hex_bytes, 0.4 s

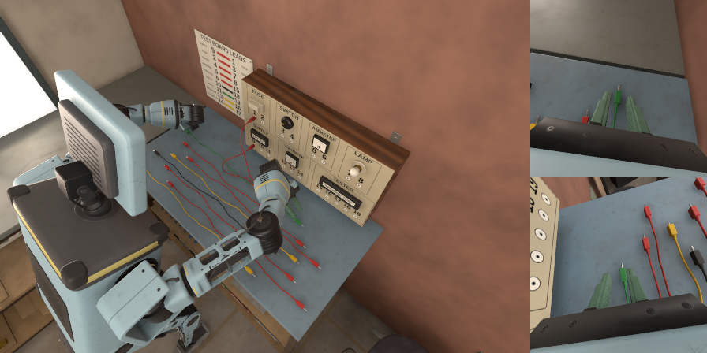R 124 1033 583, 49 77 -41, -66 2 -75, 28. L -390 1030 1072, -43 76 48, 74 -1 68, 28. Base. Camera 1099, 0 81 59, 100 0 0

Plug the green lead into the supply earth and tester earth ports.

7C78078777B181682CBF27D582888684D8137D5BF3800800800
